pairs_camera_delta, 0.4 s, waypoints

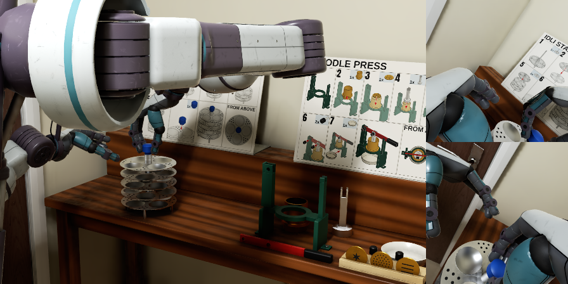R -183 14 1749, -1 97 23, -80 -15 58, 22, tips 21 36 153, 34 79 154, 9 78 154. L -291 20 1709, 84 29 46, 37 30 -88, 109, tips 21 7 153, 34 -122 155, 9 -123 154. Base. Camera 625, 1 -97 -24

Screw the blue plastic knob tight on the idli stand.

R: position x=-1 y=+0 z=+0 rotation rx=-0.2 ry=+25.0 rz=+6.2 grip=-14 thumb thumb_x=+1 thumb_y=+14 thumb_z=-4 index index_x=-1 index_y=-6 index_z=-2 middle middle_x=+0 middle_y=-9 middle_z=-3 | L: position x=+0 y=+0 z=+0 rotation rx=+0.0 ry=-0.1 rz=+0.0 grip=-1 thumb thumb_x=+0 thumb_y=+0 thumb_z=+1 middle middle_x=+0 middle_y=+0 middle_z=+0 | base forward=+0 left=+0 turn_left=+0.0
